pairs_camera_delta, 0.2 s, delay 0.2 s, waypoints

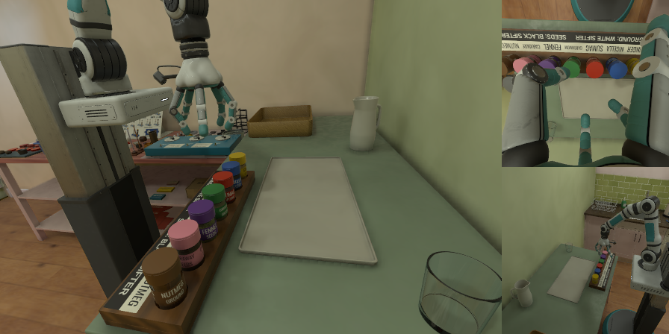R -106 -102 558, 10 91 39, 90 -25 36, 85, tips 0 -51 146, 111 -36 131, 29 40 147, -30 41 146, -111 -36 131. Base. Camera 390, -9 -91 -40

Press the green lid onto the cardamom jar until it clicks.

position x=-2 y=-3 z=+0 rotation rx=+0.3 ry=-0.4 rz=-0.1 grip=+1 thumb thumb_x=+0 thumb_y=-1 thumb_z=+0 index index_x=+2 index_y=-1 index_z=-2 middle middle_x=+0 middle_y=+0 middle_z=+0 ring ring_x=+0 ring_y=-1 ring_z=+1 little little_x=-3 little_y=-1 little_z=-3 | base forward=+0 left=+0 turn_left=+0.0
